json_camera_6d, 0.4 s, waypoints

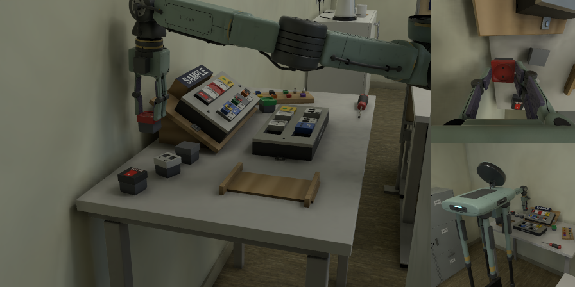R -161 -83 1191, -5 93 37, 93 18 -33, 44. Base. Camera 464, -1 -94 -35
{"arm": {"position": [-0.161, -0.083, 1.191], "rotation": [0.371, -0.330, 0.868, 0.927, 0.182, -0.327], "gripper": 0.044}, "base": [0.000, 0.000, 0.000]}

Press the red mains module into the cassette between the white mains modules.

{"arm": {"position": [-0.099, -0.180, 1.186], "rotation": [0.361, -0.325, 0.874, 0.932, 0.164, -0.324], "gripper": 0.033}, "base": [0.000, 0.000, 0.000]}
